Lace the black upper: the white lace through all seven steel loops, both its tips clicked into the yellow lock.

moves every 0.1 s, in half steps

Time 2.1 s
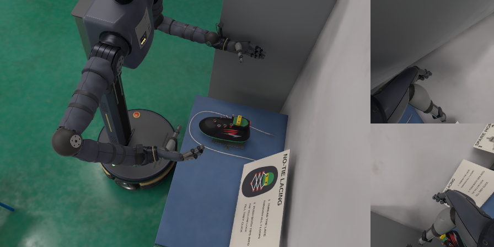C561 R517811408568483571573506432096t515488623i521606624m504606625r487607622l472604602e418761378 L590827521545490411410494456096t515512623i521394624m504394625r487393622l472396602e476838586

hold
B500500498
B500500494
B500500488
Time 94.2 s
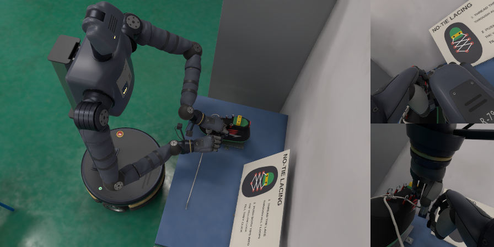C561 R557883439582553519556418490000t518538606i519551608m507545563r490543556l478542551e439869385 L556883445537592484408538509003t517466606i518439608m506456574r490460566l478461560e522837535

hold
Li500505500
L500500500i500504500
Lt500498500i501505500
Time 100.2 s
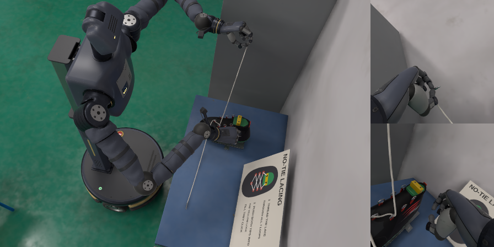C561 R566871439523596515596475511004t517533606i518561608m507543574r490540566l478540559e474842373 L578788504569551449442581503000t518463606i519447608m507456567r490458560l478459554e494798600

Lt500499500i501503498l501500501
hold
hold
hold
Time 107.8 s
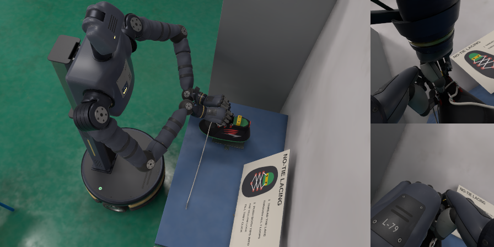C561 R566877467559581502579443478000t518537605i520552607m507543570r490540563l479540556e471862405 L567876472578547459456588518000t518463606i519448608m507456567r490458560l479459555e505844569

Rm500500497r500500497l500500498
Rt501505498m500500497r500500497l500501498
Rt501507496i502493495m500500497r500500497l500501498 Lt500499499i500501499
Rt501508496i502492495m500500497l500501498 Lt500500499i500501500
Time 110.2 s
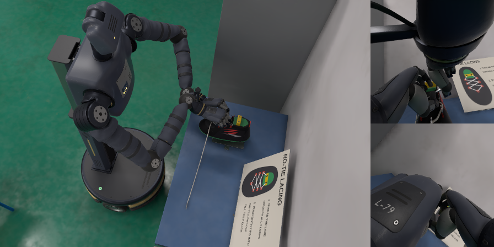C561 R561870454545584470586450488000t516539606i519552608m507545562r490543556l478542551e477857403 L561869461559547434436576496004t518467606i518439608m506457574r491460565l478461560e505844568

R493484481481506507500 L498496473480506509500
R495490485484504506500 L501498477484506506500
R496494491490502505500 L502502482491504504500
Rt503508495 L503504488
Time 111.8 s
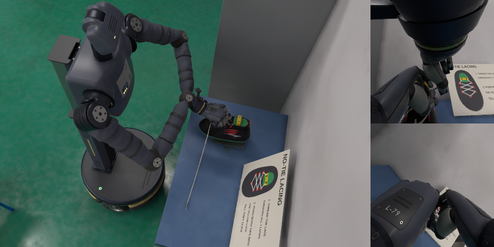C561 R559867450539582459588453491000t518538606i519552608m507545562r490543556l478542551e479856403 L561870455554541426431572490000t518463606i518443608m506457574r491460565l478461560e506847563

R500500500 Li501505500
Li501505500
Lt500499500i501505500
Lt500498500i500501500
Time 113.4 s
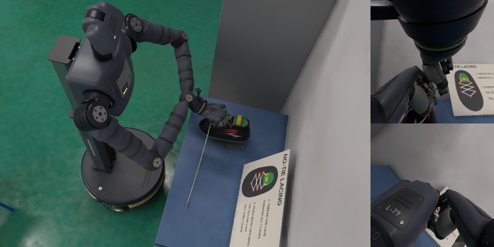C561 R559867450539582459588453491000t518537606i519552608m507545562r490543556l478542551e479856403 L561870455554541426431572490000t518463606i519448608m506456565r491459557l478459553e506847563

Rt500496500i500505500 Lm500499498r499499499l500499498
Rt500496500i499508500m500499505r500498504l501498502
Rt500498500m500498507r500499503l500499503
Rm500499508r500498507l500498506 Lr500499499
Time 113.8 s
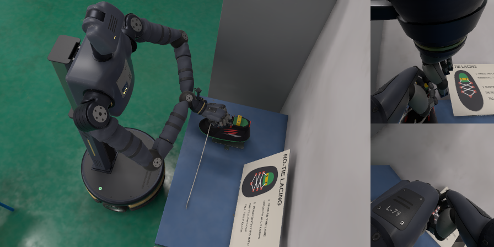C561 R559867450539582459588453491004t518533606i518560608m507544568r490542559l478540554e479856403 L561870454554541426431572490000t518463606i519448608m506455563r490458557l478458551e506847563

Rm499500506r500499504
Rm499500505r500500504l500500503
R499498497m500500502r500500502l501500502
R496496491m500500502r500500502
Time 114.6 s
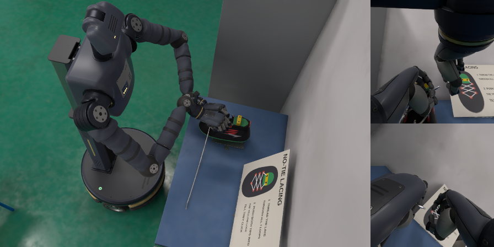C561 R557865443542584465586451488004t518533606i518561608m506544574r490541566l478539559e476856396 L561869455555541427431571488000t518463606i519448608m506455563r490458556l478458551e506847563

R493500455527494491500 L499486497494492501500
R493504455533492490500 L498486496492492502500
R494504454535492489500 L498486499492490502500
R493506455535494489500 L498486499493490503500
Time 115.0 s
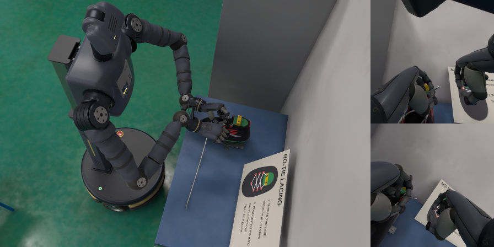C561 R556866434550586489583448480004t518533606i518561608m506544574r490540566l478539559e465857383 L561866454559537429431569479000t518463606i519448608m506455563r490458556l478458551e505849561

R492506457533494490500 L498484499493492503500
R494504458530494490500e447490445 L500480500492492502500
R495504466524494492500 L505470503492494502500
R497502479518496495500 L509456508493496503500
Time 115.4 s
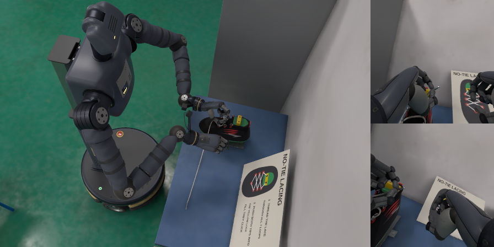C561 R555867427556582508581447473004t518533606i518561608m506544574r490540566l478539559e453856372 L562860454562535429431566472000t518463606i519448608m506455563r490458556l478458551e504850560

R499502490509498496500 L512444515493498503500e514478516
L514436519493500503500e517470522
L515432521493502503500e514468526
R503500499499498502500 L517432522e513466527
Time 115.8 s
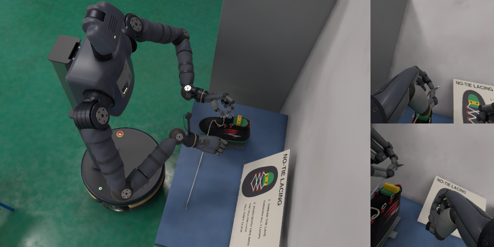C561 R555867427557581511580447473004t518533606i518561608m506544574r490540566l478539559e451856371 L565846459561533428429563469000t518463606i519448608m506455563r490458556l478458551e507845564

R506498499498496506500 L519434529500502500500e512460534
R512498500498492511500 L524436541507500497500e509452541
R519498500495488516500 L529438552515500495500
R522498500495486518500 L532440558519500493500
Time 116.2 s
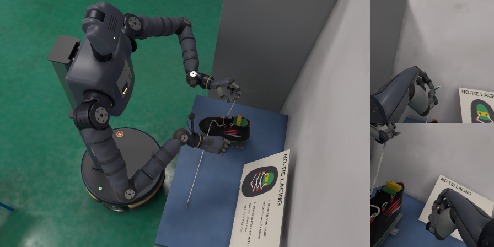C561 R558867426548587512587454480004t518533606i518561608m506544574r490540566l478539559e455852369 L571832468561537430431567474000t518463606i519448608m506455563r490458556l478458551e510834572

R522498500495484518500 L534442562520498494500
R522496500494484520500 L532442561521498492500
R523496498494484520500 L531440560521500492500e489434547
R523498498496484521500 L532440561521500492500e485434545
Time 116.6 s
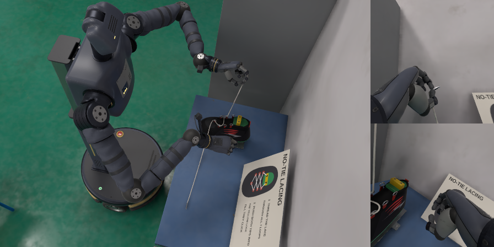C561 R562867426533593514594468492004t518533606i518561608m506544574r490540566l478539559e463845366 L578820481564544437435574485000t518463606i519448608m506455563r490458556l478458551e508821584

R523498498497484519500 L534442562521498492500e481440540
R523496501495484518500 L532442561520498494500
R523496501495484518500 L532442558520498494500
R522496500495484518500 L530444557519498493500
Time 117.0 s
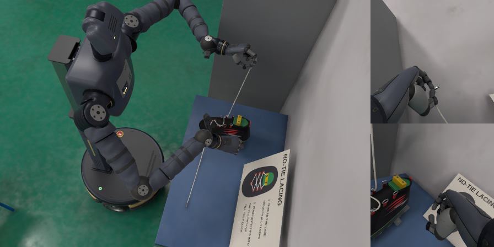C561 R566867426517597514598482505004t518533606i518561608m506544574r490540566l478539559e471838366 L586807495568549445439579496000t518463606i519448608m506455563r490458556l478458551e504809592

R517498499496488517500 L527454548516500494500
R512498500498492511500 L519468533512500496500
R506498502498494506500 L510482518507500497500
L503492507
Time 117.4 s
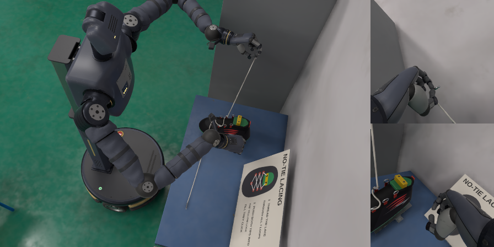C561 R568866426509599513599490511004t518533606i518561608m506544574r490540566l478539559e476834368 L590802501569551449442581502000t518463606i519448608m506455563r490458556l478458551e501804595

hold
hold
hold
hold
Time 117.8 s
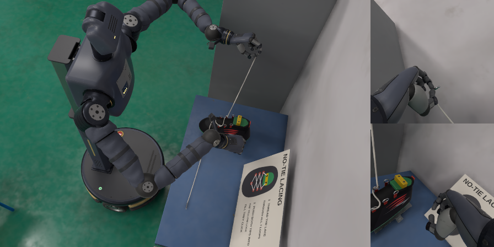C561 R568866426509599513599489511004t518533606i518561608m506544574r490540566l478539559e476834368 L590801501569551449442581502000t518463606i519448608m506455563r490458556l478458551e501804595

hold
hold
L498514499502500501500
R501502498 L498530499502500504500
L497556498504500505500
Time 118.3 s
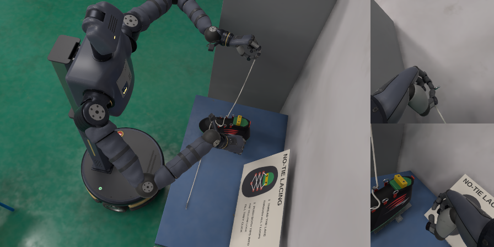C561 R569867426509599513599489511004t518533606i518561608m506544574r490540566l478539559e476834368 L589806501568553450440580503000t518463606i519448608m506455563r490458556l478458551e500804595

L498576496506502506500e498516499
L495588492507502507500e499520497
L490594489507500507500e503528492
L484594480510498504500e508532488
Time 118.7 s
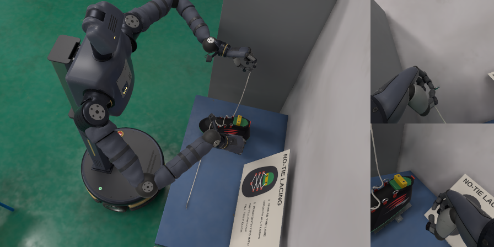C561 R569867426509599513599489511004t518533606i518561608m506544574r490540566l478539559e476834368 L588826499565559452437577508000t518463606i519448608m506455563r490458556l478458551e500809594

L478590472513498499500
L474588467515498495500t500495497r500499500
L471588463515496495500
L470586462515496495500e516546467
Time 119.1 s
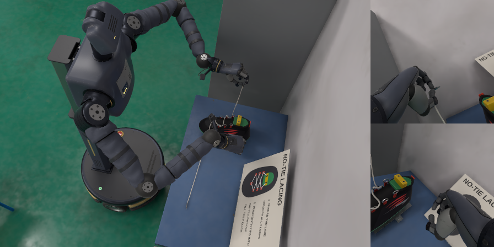C561 R569867426509599513599489511004t518533606i518561608m506544574r490540566l478539559e476834368 L582845492568561460439578515000t518463606i519448608m506455563r490457556l478458551e503819589

L471582460513498494500e515546465
L469572456512498493500e515546462
L467558451510498495500
L468542446507498497500
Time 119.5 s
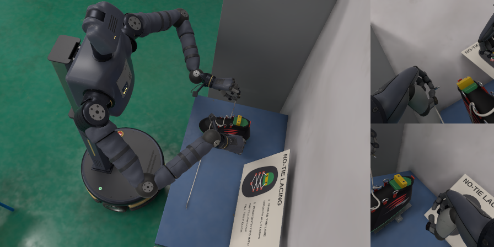C561 R569867426509599513599489511004t518533606i518561608m506544574r490540566l478539559e476834368 L575860482572561466442579520000t518463606i519448608m506455563r490457556l478458551e506829581

L470530443502498497500
L476520444502498497500
L484518447
L493518451501500498500e515522458
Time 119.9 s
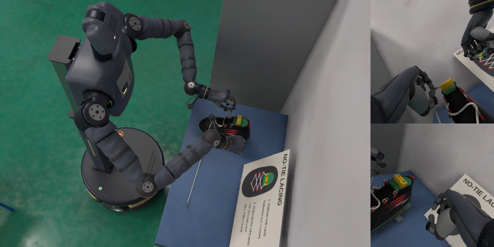C561 R569867426509599513599489511004t518533606i518561608m506544574r490540566l478539559e476834368 L570865471573560468443580520000t518463606i519448608m506455563r490457556l478458551e508838571

L501520461e513518461
L507522471e508516469
L506524480e503514476
L504520486
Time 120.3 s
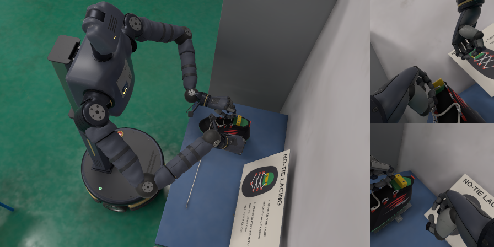C561 R569867426509599513599489511004t518533606i518561608m506544574r490540566l478539559e476834368 L571869464574560468444580521000t518463606i519448608m506455563r490457556l478458551e510841564

L504514490
L502508494
L500502496
hold
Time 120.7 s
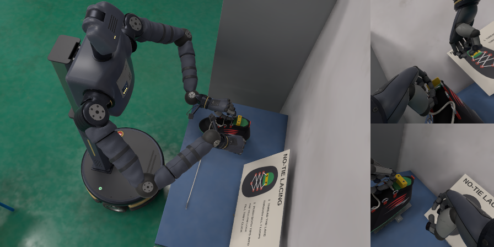C561 R569867426509599513599489511004t518533606i518561608m506544574r490540566l478539559e476834368 L572871463573560468444580521000t518463606i519448608m506455563r490457556l478458551e510843562

L498498499
hold
hold
hold
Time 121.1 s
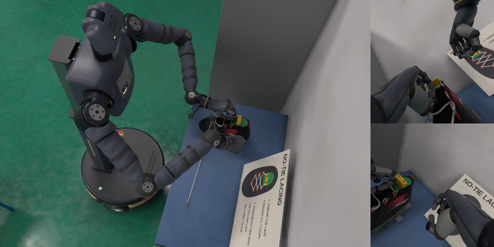C561 R569867426509599513599489511004t518533606i518561608m506544574r490540566l478539559e476834368 L572871463573560468444580521000t518463606i519448608m506455563r490457556l478458551e510843562

R497502505500504496500
R495504511502508489500 L501500498
R494506520504514483500 L499500497
R494506525504518479500 L499500494
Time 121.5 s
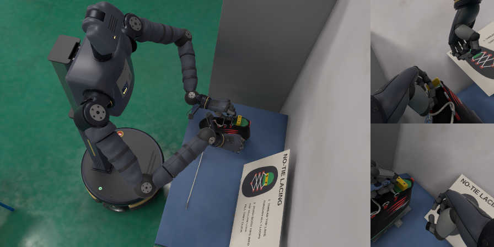C561 R568868429519597514598480503004t518533606i518561608m506544574r490540566l478539559e474837369 L572871463573560468444580521000t518463606i519448608m506455563r490457556l478458551e510843561

R492508528505518477500
R492508531503518476500 L499500497
R492510531504520474500e483544527 L500500496501500498500
R492510531506520475500 L499500494
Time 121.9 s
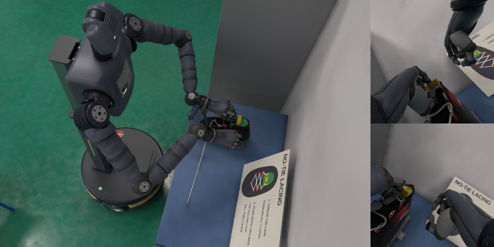C561 R567869435539591513592463488004t518533606i518561608m506544574r490540566l478539559e470847374 L572871462574559468444580521000t518463606i519448608m506455563r490457556l478458551e511843560

R494508532504518479500 L499500494
R498506532502514482500 L500500493502498501500
R501504536502508489500 L499500490
R504502538500504496500 L497500486500500500500
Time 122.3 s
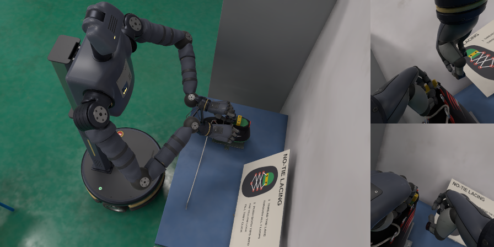C561 R568870443549586511586453479004t518533606i518561608m506544574r490540566l478539559e469854382 L571871460574560469444580521000t518463606i519448608m506455563r490457556l478458551e511844559

R505500534 L498502489
R504500524 L500502493
R502500511
hold
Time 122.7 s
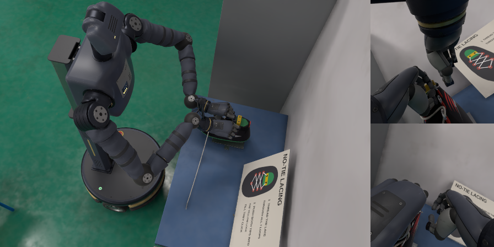C561 R569870447550586510586453479004t518533606i518561608m506544574r490540566l478539559e471856387 L571871458574560469444580521000t518463606i519448608m506455563r490457556l478458551e511845557

L498498499
hold
hold
R498500511 L500500500
R495502518 L499500497
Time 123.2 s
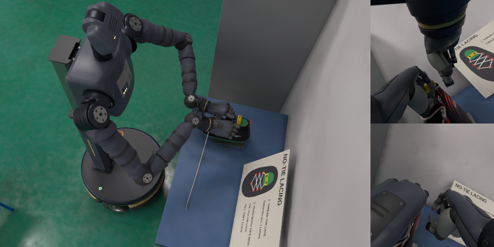C561 R568870448550586510586453479004t518533606i518561608m506544574r490540566l478539559e471856387 L571871458574560469444580521000t518463606i519448608m506455563r490457556l478458551e511845557

R498504522
R502504523
R504506517
R505510510e506498506
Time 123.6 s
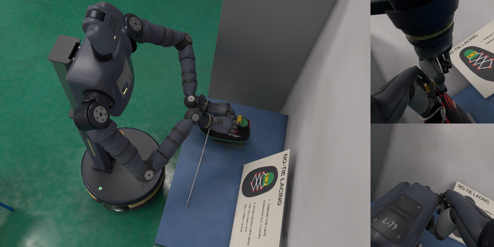C561 R569871452550586510586453479004t518533606i518561608m506544574r490540566l478539559e472857391 L571871458574560469444580521000t518463606i519448608m506455563r490457556l478458551e511845557

R506510506
R506506502
hold
R500500500
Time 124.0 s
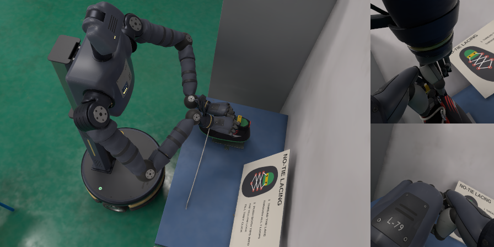C561 R570873453550586510586453479004t518533606i518561608m506544574r490540566l478539559e473856392 L571871458574560469444580521000t518463606i519448608m506455563r490457556l478458551e511845557

Rt500503500i500496500
Rt500504500i501495500
Ri501495500
Ri501495500
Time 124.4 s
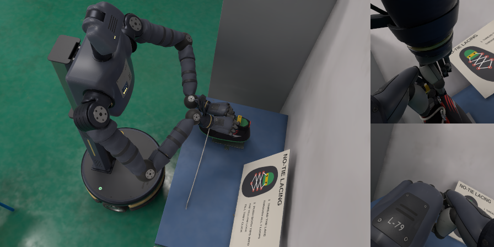C561 R570873453550586510586453479000t518537606i519557608m506544574r490540566l478539559e473857392 L571871458574560469444580521000t518463606i519448608m506455563r490457556l478458551e511845557

Ri500495500
Rt500502500i500495500
Rt500498499i500499499
Rt500501498i500498497m500500499r500500499l501500499
